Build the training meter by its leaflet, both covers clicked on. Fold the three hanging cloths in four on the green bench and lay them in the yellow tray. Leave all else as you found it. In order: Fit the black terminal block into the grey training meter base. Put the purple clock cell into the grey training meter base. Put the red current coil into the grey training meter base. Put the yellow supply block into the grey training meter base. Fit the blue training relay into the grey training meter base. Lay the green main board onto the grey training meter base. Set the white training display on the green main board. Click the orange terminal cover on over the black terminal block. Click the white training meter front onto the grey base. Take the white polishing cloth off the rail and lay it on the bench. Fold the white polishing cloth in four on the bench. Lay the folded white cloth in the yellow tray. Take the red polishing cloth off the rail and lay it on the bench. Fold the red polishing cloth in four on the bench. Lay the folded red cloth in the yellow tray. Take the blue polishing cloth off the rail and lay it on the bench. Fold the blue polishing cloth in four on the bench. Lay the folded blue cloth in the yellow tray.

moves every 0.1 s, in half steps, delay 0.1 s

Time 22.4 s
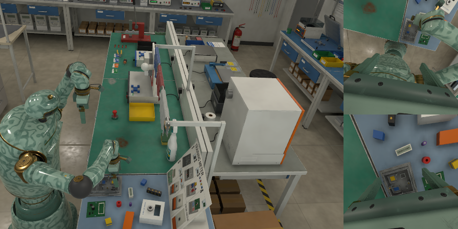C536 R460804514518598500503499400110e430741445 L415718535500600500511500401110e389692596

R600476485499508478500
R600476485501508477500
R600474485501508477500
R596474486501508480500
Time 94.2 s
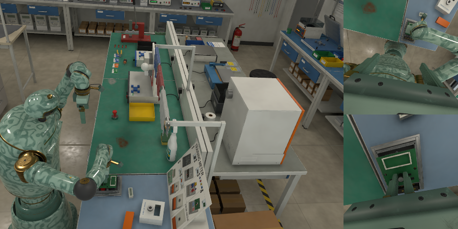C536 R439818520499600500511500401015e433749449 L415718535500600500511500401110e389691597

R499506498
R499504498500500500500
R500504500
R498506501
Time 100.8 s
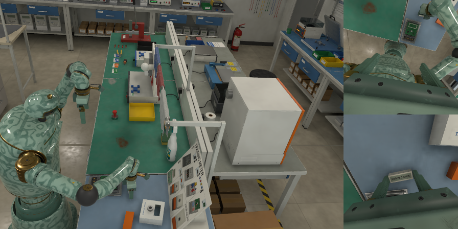C536 R475827509500600500520500402063e434760450 L415718535500600500511500401110e389691597

hold
R498500501500500500493
hold
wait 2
R499476498
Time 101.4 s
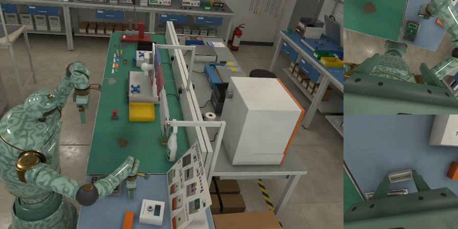C536 R475827509500600500520500402059e434760450 L415718535500600500511500401110e389691597

R497452500
R485434506500502500500
R466432514
R439454528498506501500
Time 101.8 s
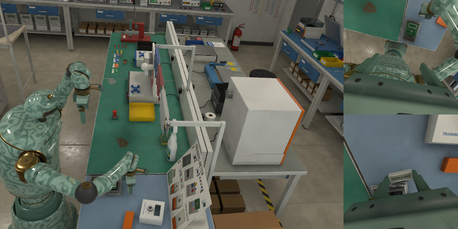C536 R472816511500600500519500402059e434753449 L415718535500600500511500401110e389691597

R416482537498510501500
R405498543500510500500
R410504539501508502500
R435514529500506503500
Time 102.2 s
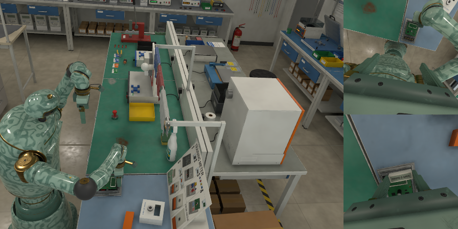C536 R456813518501600500513500401059e433749449 L415718535500600500511500401110e389691597

R463522517500504503500
R486518508
hold
hold
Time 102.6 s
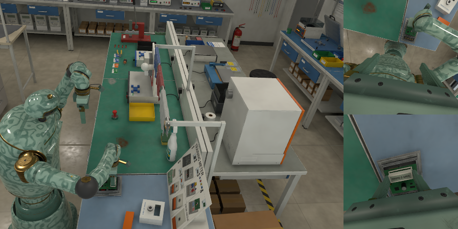C536 R449817521500600500511500401059e434749451 L415718534500600500511500401110e389691597

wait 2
R500500500
R499502498
R497506500
R498506501
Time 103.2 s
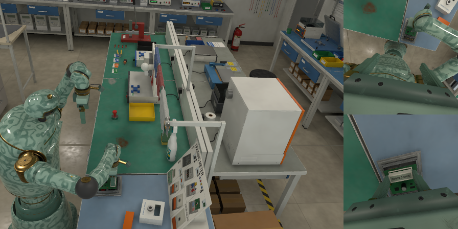C536 R449817521500600500511500401059e434750451 L415718535500600500511500401110e389691597

R500506500
R500506500
R500506500
R498506501
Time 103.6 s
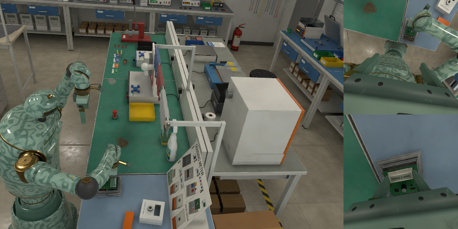C536 R449819521500600500511500401059e434750451 L415718535500600500511500401110e389691597

R498508501
R500500500
hold
hold
